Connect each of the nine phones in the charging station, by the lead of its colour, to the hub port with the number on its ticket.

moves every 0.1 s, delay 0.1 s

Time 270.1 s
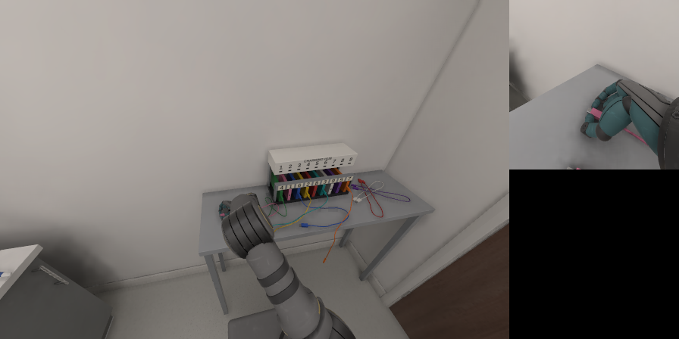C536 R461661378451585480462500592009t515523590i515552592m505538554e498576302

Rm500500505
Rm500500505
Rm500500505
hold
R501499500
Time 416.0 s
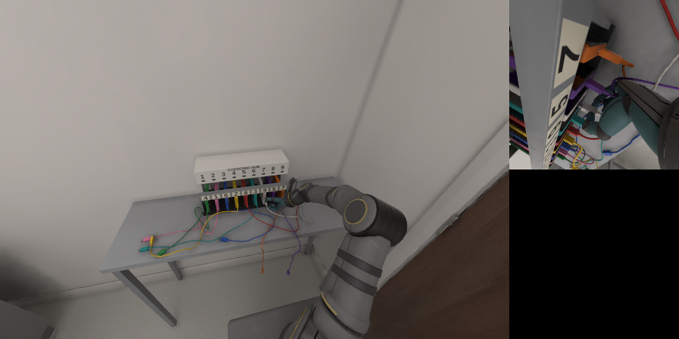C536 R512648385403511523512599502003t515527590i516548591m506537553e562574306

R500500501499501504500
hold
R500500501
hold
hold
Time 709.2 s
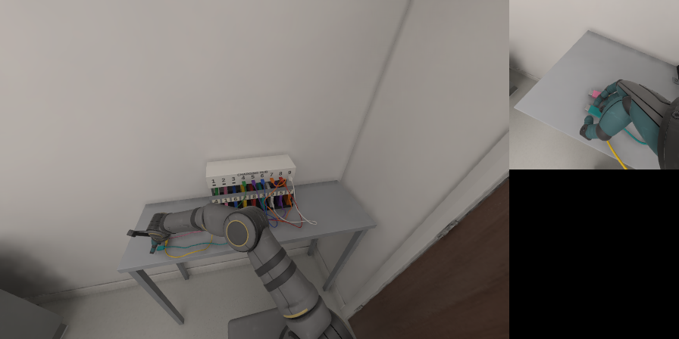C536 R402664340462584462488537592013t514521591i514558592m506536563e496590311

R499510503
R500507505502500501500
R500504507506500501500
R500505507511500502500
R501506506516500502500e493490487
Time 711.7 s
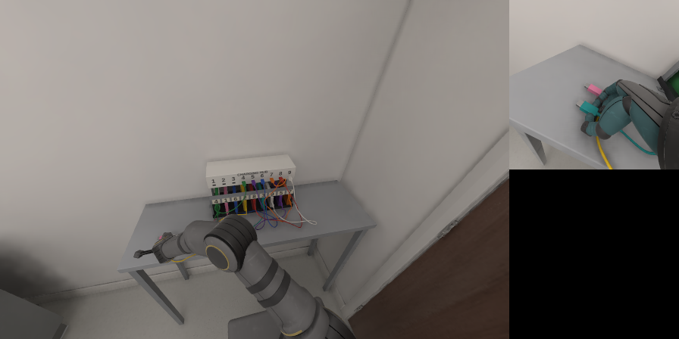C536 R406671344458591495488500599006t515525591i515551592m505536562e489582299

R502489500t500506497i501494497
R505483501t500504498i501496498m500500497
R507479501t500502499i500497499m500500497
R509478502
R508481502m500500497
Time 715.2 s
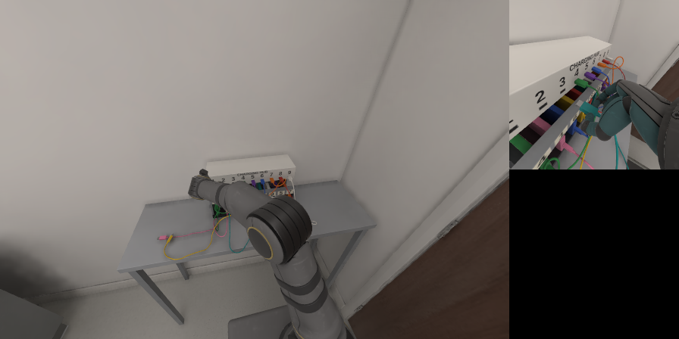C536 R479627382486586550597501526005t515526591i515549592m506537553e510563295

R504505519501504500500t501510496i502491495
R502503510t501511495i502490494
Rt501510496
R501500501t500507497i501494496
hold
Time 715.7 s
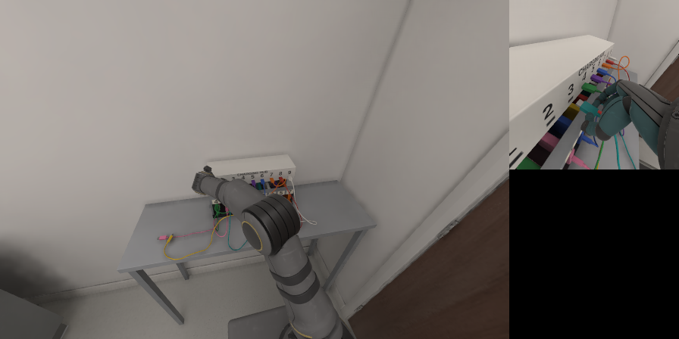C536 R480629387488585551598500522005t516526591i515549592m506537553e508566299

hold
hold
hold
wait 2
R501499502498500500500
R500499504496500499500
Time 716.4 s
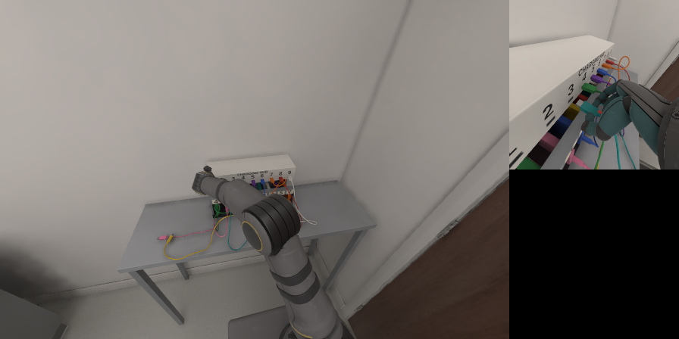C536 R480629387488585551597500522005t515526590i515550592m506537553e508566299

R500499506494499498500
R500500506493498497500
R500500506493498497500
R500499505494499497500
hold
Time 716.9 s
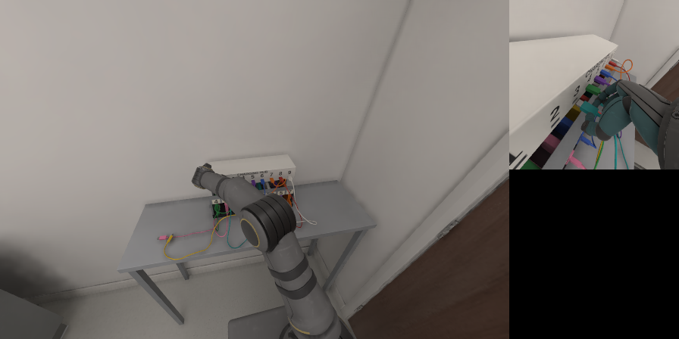C536 R479629390491590542597499524005t515526590i515550592m506537553e507570302

hold
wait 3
R501499501
R501499502t500505498i501494497
R501499503500500501500
R501500503i501495498
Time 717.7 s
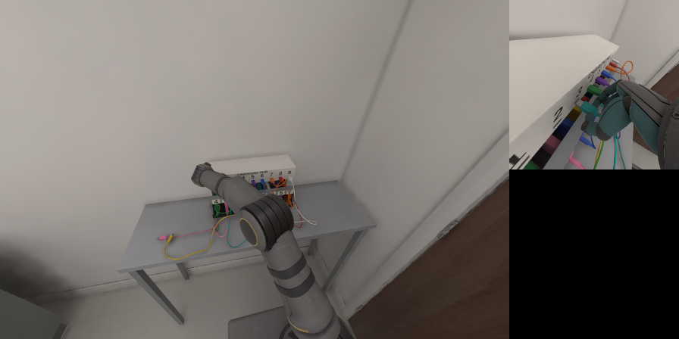C536 R479629390492591541597498524005t515526590i515550592m506537553e507570303

R500500503t500504499
R500500503500500501500
R500499503m500500501
hold
Rt501505498
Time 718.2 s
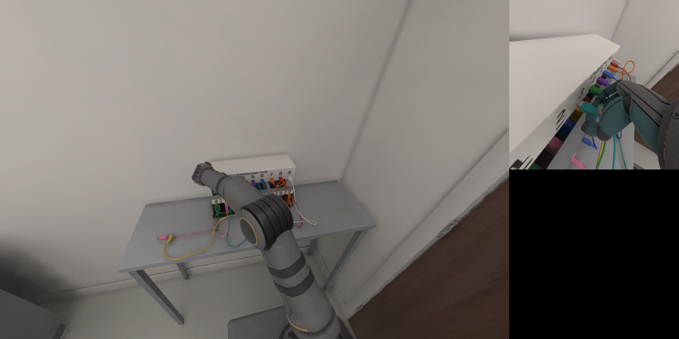C536 R479629391490591541597499524005t515526591i516550592m506537553e507571304

Rt501506498i501494497
Rt501507497i501493496m500500499
Ri501492496
Rt501508497
hold
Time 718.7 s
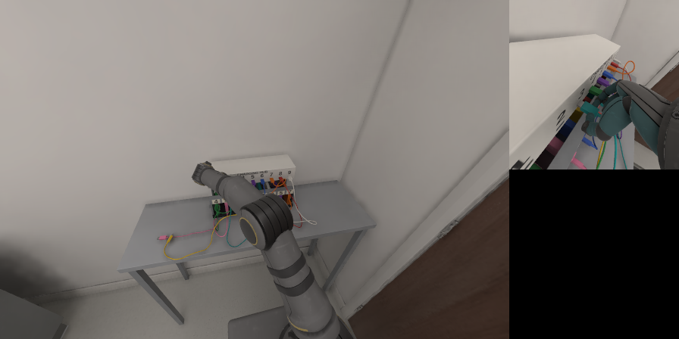C536 R479629391490591541597500524005t515526590i515550592m506537553e507571304

hold
R501500502500503500500
R501500502500506500500
R500501503500509500500
R500501503499509500500
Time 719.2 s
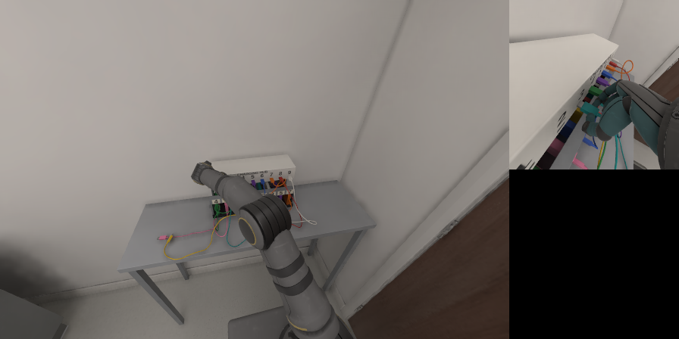C536 R479629391493591542598499519005t514526590i515550592m506537553e506573305

hold
hold
hold
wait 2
Rt504515493i503485491m500500501
Rt505524486i505478483
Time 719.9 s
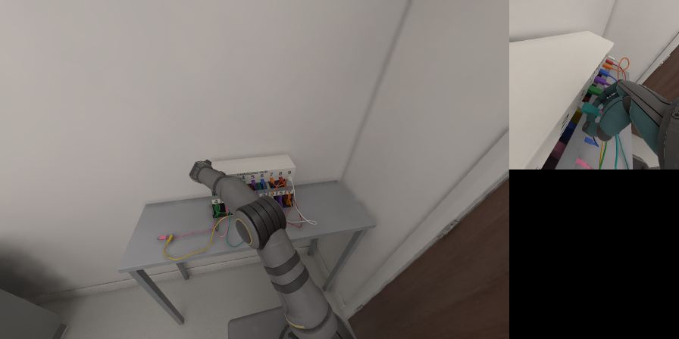C536 R479629392495591541599500514005t514526590i515550592m506537553e504575306

R501500504t506528481i507475478
R501500505
R500500507i507474477
R500499508t507527481m500500499
R500500509
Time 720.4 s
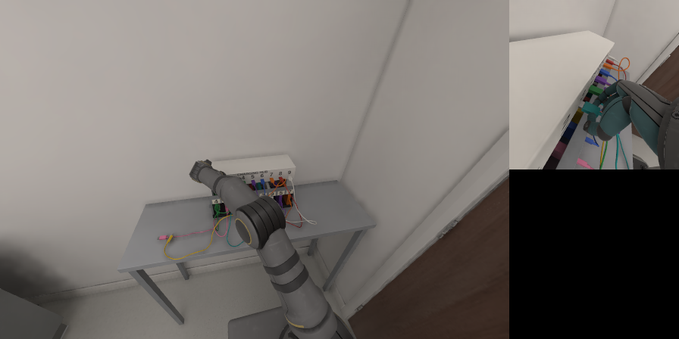C536 R479629393495591541599500514003t512528590i515550592m505537553e504575307

R500500510
R500500511t507526481
R500500513
R500500512
R500500511
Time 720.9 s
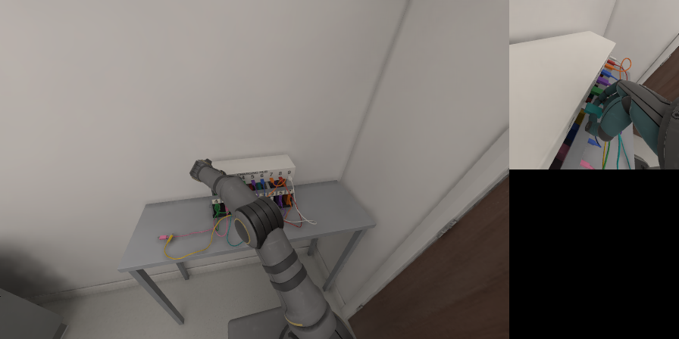C536 R478629395495591541599500513001t510530589i515550591m506537553e503577309

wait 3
R499500507
hold
hold
R500500504t508519489i505478485
R500501501t503507497i502491496
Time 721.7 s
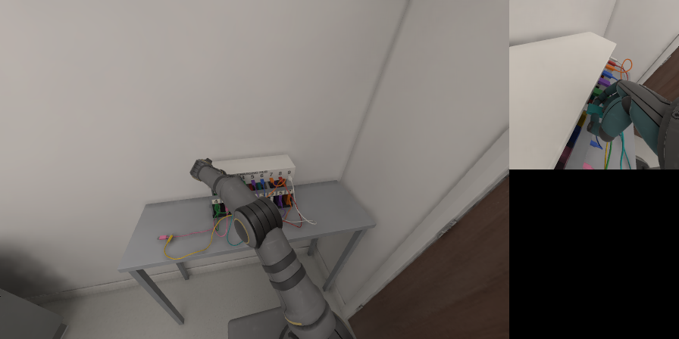C536 R478629395495591541599500513001t509530588i515550591m506537553e503578309

R500501500500500501500t500499500i500500501
Rt500499500i500501500
R500500499501499501500t500499499i499501499
R501500496t500498500i499501499
R502500492503498501500t501498500i500501499
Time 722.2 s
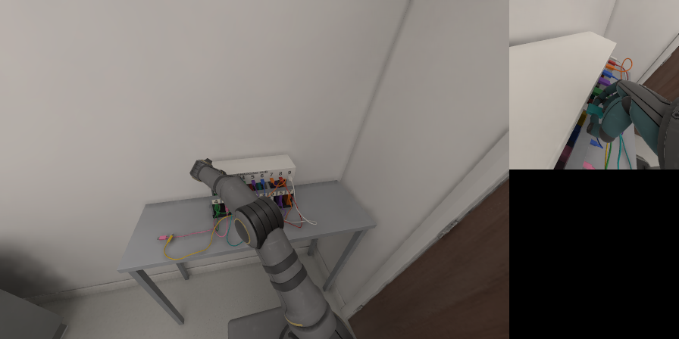C536 R478629394494590542599500514004t508528588i515552592m506537553e504576307

R502499489505498501500t500498500e509484489
R503498487506497501500i500501499
R502498487506497501500
R502499491i500501500m500500501
R501499495t503500501m500499505
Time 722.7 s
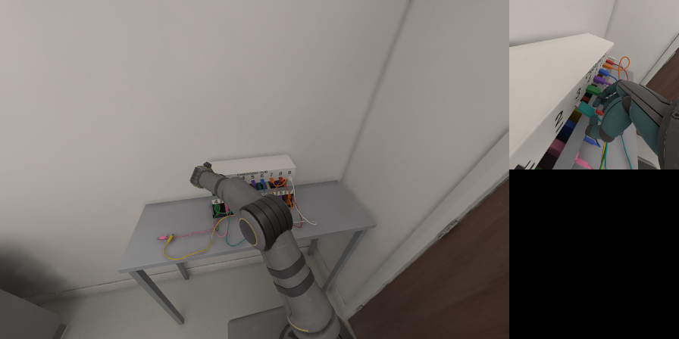C536 R479629389491587549598500518007t508525588i515554591m506537553e507569302

Rt505500502
Rm500500505
Rt504500501m500500505
Rm500500505
hold
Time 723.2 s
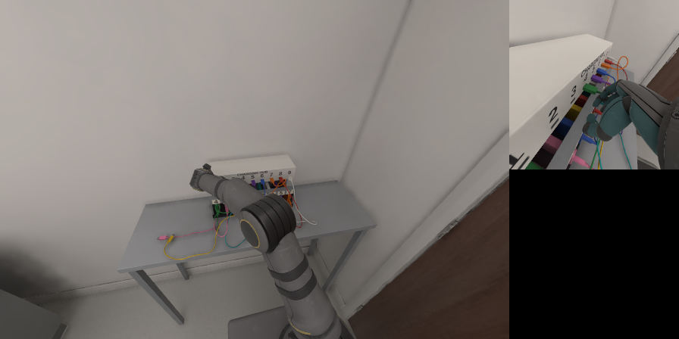C536 R479629388491587549598500518007t513525590i515554591m506537560e507569301

R501499500
R501495497
R500490493
R498483486500499501500
R496480479500497501500
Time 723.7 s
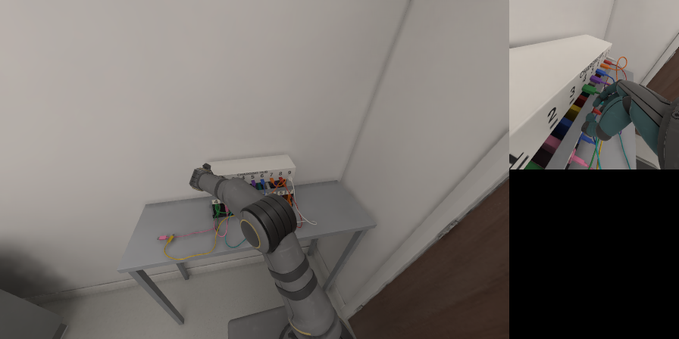C536 R479627387491587549598500518007t514525590i515554591m506536562e508567299

R491484471500494500500
R485492464500491500500
R480498459500488500500
R480501459500488500500
R483502465500489500500
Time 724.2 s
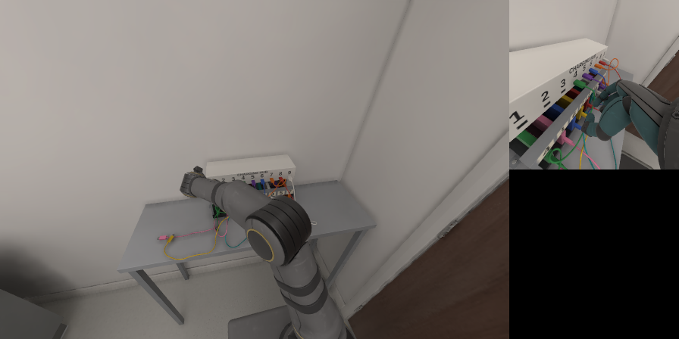C536 R473622373485586548596501529007t514525590i515554591m506536562e512560289

R487502474500492500500
R493501486
R497500494499498500500
hold
hold
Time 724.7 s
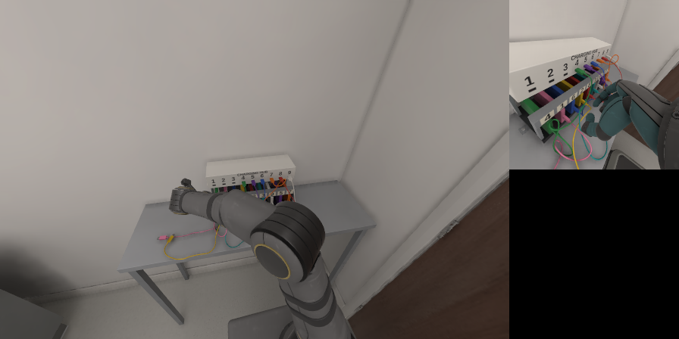C536 R468623364480586546592501538007t514525590i515554591m506536562e513558286

hold
hold
hold
R501500502
hold
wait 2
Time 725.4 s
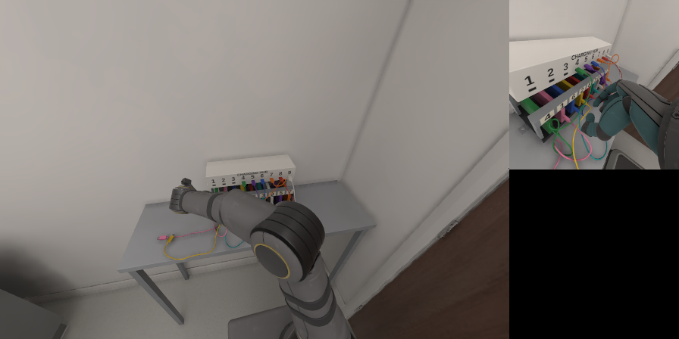C536 R468623364480587546592501538007t514525590i515554591m506536562e513558286

hold
R503506502500502500500t500498500i499501500
R506515505500504500500
R511528509500507499500
R515538511499509499500i500501500
R516541512499511499500
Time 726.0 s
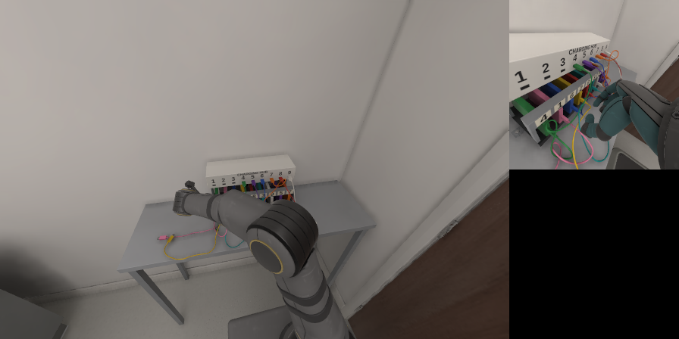C536 R471631366484587547595500532010t514523590i514555592m506536562e511560289

R514539512499510500500
R510532510499508500500
R507526508500506500500
R505518506500505500500
R504513504
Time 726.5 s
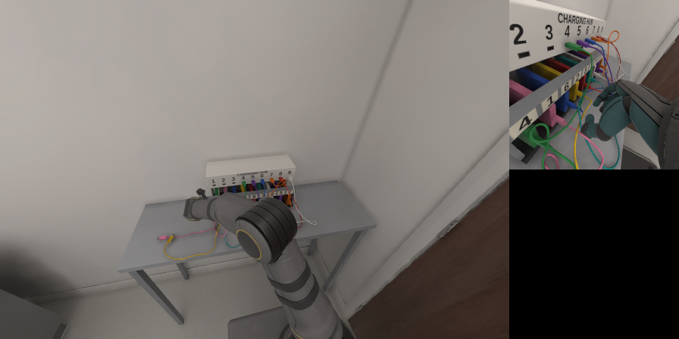C536 R475645370491587548598500520010t514523590i514556592m506536562e506566296

hold
hold
R501500501
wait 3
R499503502
R498508504
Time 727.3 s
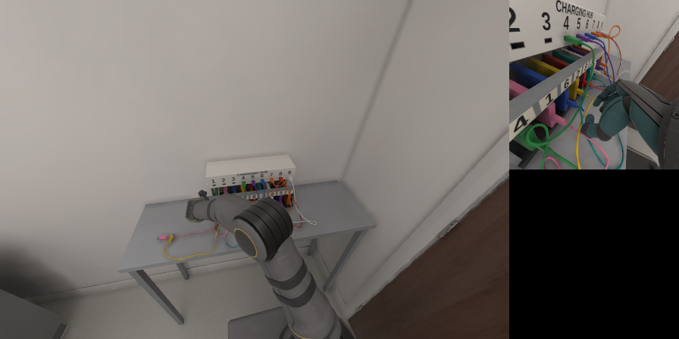C536 R476647371491587548598500519010t514523590i514556592m506536562e505567297

R496513506
R496516507
R497515507
R498512507
R500509506
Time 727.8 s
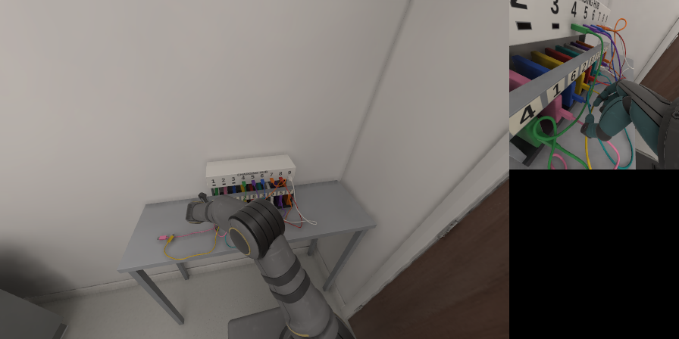C536 R474653374491587548598500519010t514523590i514556592m506536562e502571300

R500506504
hold
R501501501
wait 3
Rt500502500i500497500
Rt500505500i500495500
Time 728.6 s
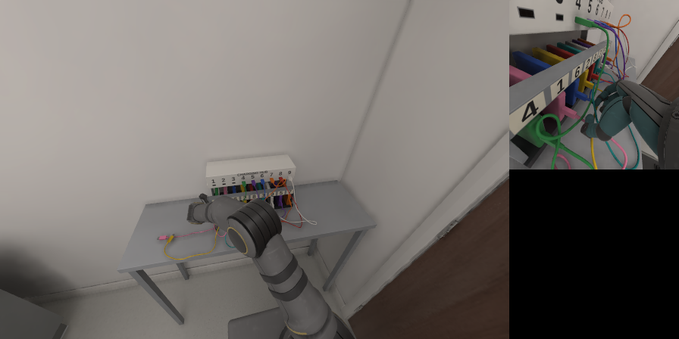C536 R474655375491587548598500519010t514524590i514556592m506536562e501572301

R500499500
Ri501495500
Ri501495500
Ri501495500
Rt500501500i500495500
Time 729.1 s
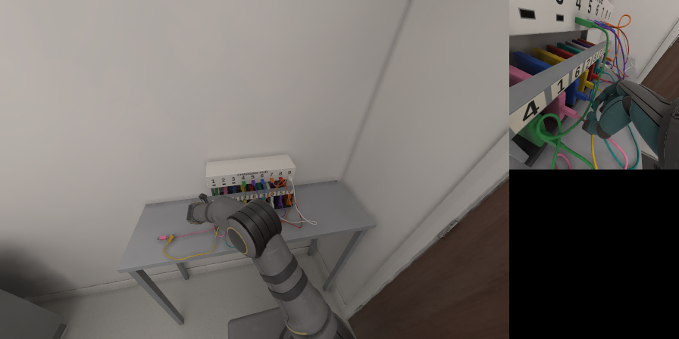C536 R474655375491587548598500519001t514528590i516548592m506536562e501572301

Rt500503500i500495500
Rt500504500i500495499
Ri501495499
Rt501505500i501495498
Ri501495499
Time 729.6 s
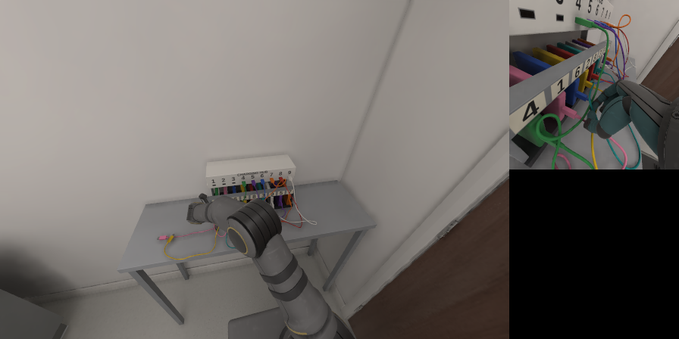C536 R474655375491587548598500519000t514531591i516544592m506536562e501572301

Rt501501499i500499499
Rt501504497i501495497m500500499
Rt501508496i501492495m500500497
Rt502510495i502491494
Rm500500497
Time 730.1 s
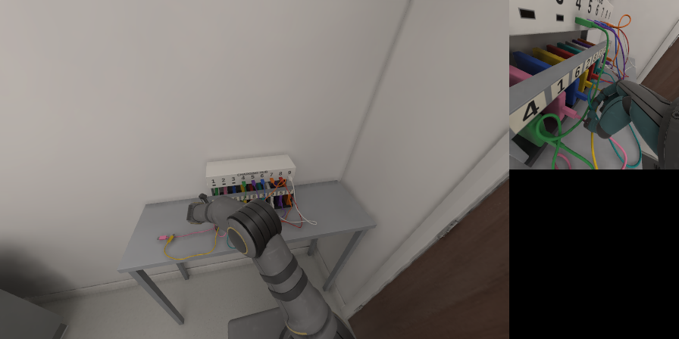C536 R474655375491587548598500519000t515532591i518543592m506537560e501572301

R501499500m500500497
Rt501508496
Rm500500497
hold
Rm500500497
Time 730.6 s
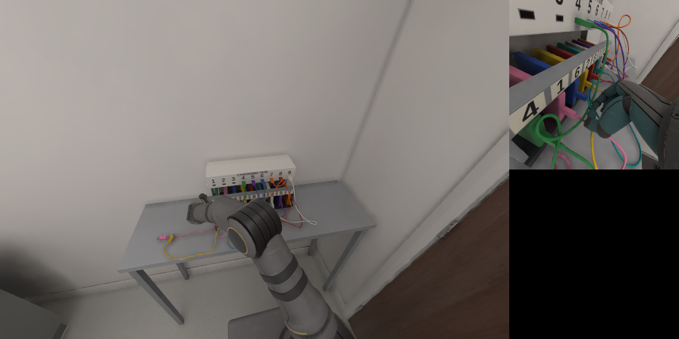C536 R474655375491587548598500519000t514532590i516543592m506537556e501572301

R501499500
R502496500m500500498
R503491501m500501498
R504487501
R504485501500501500500
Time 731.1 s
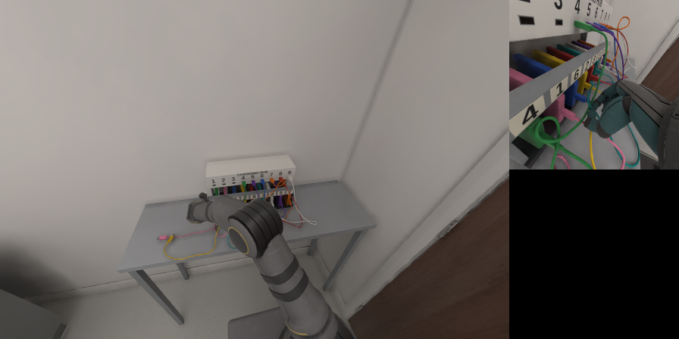C536 R474652375491587548598500519000t514532590i516543592m506537553e502571300

R504486501
R503487502
R502492501
hold
hold
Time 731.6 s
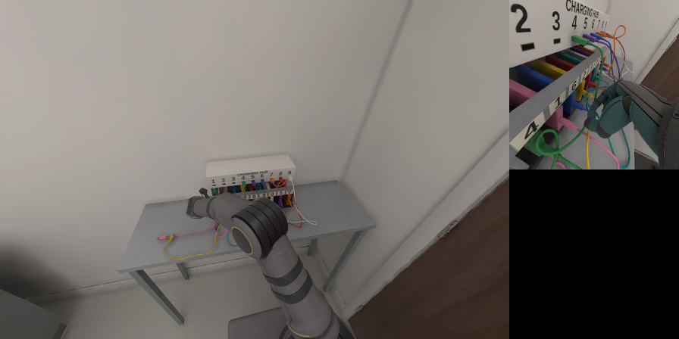C536 R475648375491587548598500518000t514532590i516543592m506538553e503569299

hold
hold
R502496501
R503492500
R504486500
R505483500
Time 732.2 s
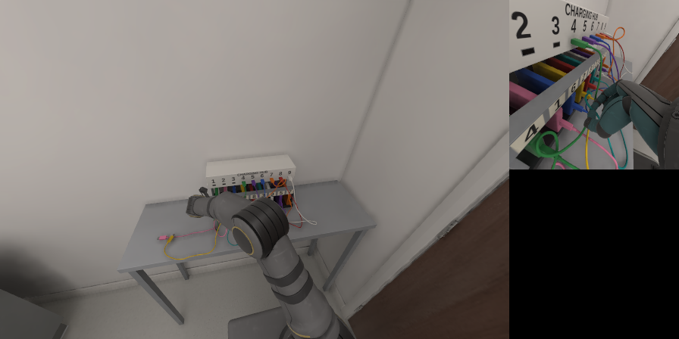C536 R476646375491587548598500518000t514532590i516543592m506538553e504568298

R505479500
R505477500
R504475499
R503473499
R502472499
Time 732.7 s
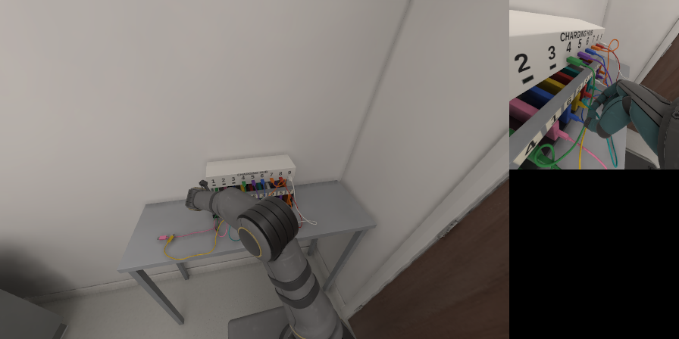C536 R477636375491587548598500518000t514532590i516543592m506538553e508565295

R501470499
R501470499
R501469498
R500470497
R500470497
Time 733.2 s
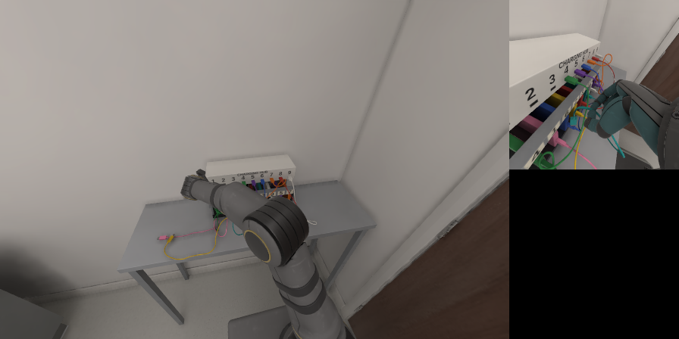C536 R478623374491587548598500518000t514532590i516543592m506538553e510562292

R499470497
R500471497
R500476497
R500483498
R500491499
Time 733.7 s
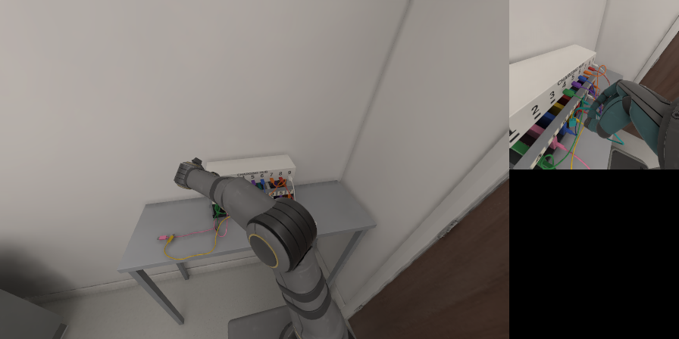C536 R477611372491587548598500518000t514532590i516543592m506538553e512560290

hold
hold
hold
hold
hold
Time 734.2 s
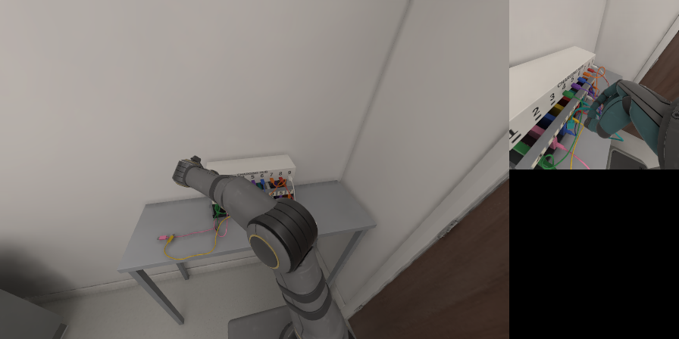C536 R477610372491587548598500518000t514532590i516543592m506538553e512560289

hold
hold
hold
hold
hold
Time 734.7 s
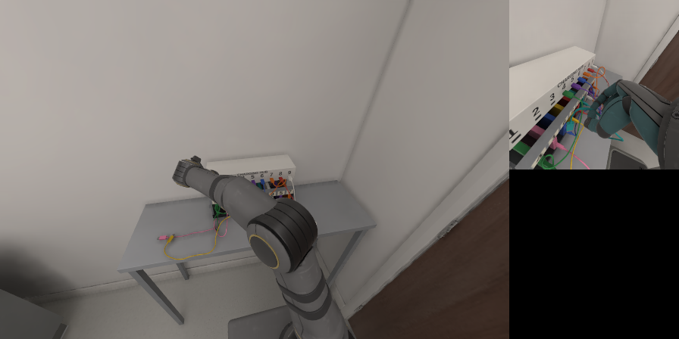C536 R477610372491587548598500518000t514532590i516543592m506538553e512560289

R499500498500497500500
R497500495500493500500
R492500489500486500500
R488501484500481500500
R484502480500476500500
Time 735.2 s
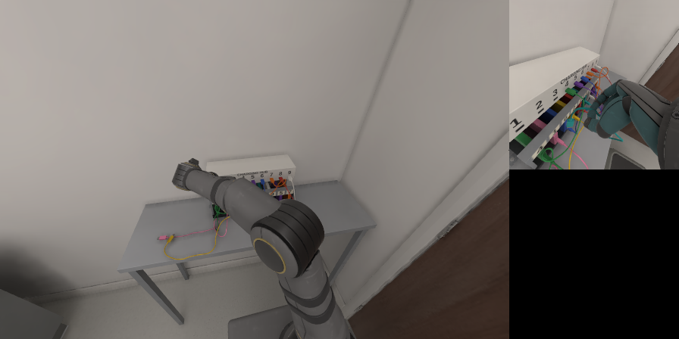C536 R474611369485587546595500531000t514532590i516543592m506538553e515557286

R482503479499473500500
R480505481499471500500
R477506483499471500500
R475508487499471499500
R473509490498471498500
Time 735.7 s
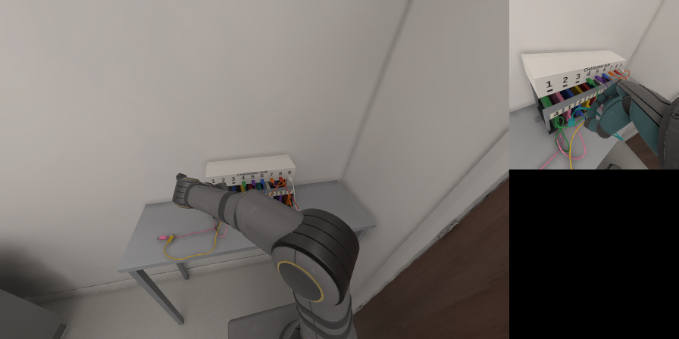C536 R464613360468588536574499568000t514532590i516543591m506538553e521554278

R473511492498471498500
R473511493498471498500
R473511493499471499500
R472511494499471498500
R471512494499472498500
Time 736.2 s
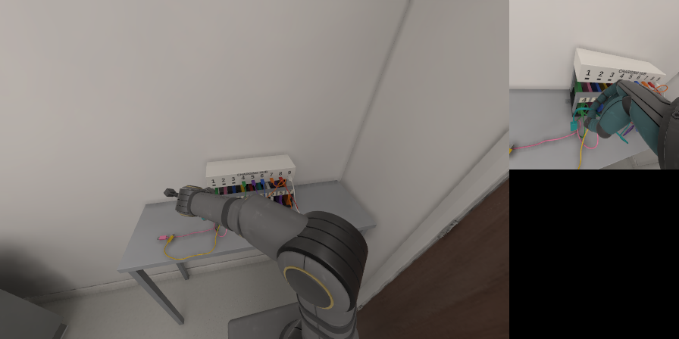C536 R451618356459590517537499593000t514532590i516543591m506538553e522553277

R471514494499473497500
R471517495499474496500
R472520496499475495500
R471524497499475494500
R472526498500477493500
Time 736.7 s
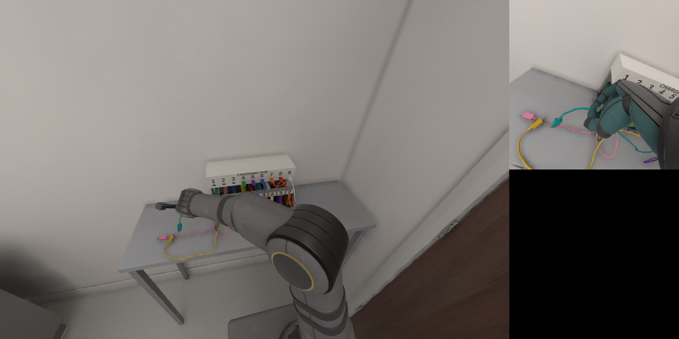C536 R438626353463593500498499600000t515532590i516543591m506538553e518556283

R475528499501480492500e486514526
R480529499501484492500
R489530498501489492500
R497530498501493493500
R507529497502496493500
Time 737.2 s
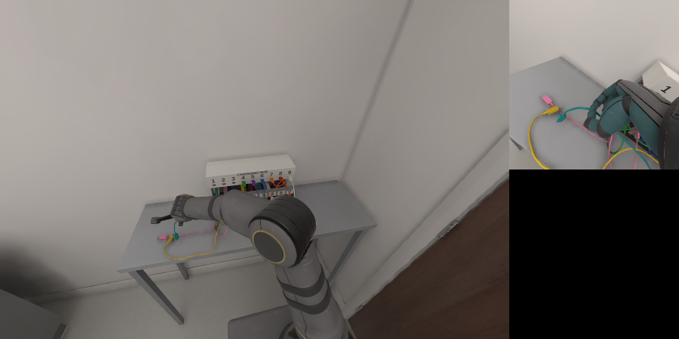C536 R431639352475597494475500597000t515532590i516543591m506538553e512561292

R514527496502498493500
R521525496502499493500
R523524495502500493500
R526523495502500494500
R527522494502500494500
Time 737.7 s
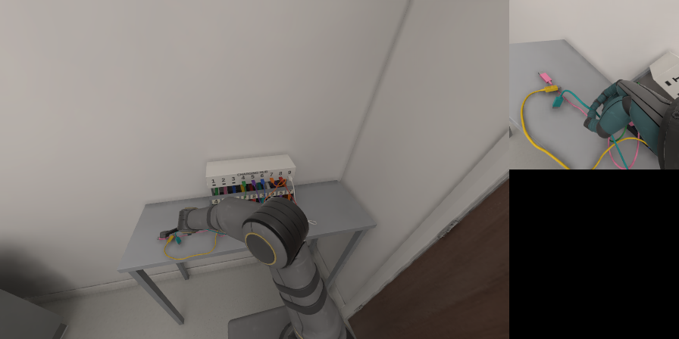C536 R439651350486599496473500596000t515532590i516543591m506538553e510561291

R526520495501500496500
R524518495500500496500
R519514496500500497500
R514509498
R508504499
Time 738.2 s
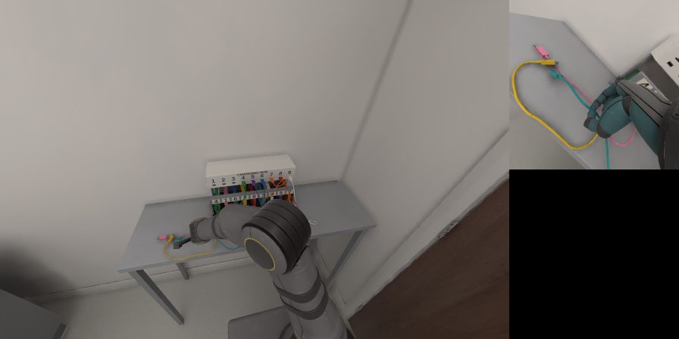C536 R448658348491600497473500596000t515532590i516543591m506538553e510561289

hold
hold
hold
hold
R504502498500502499500
R507505495501503498500
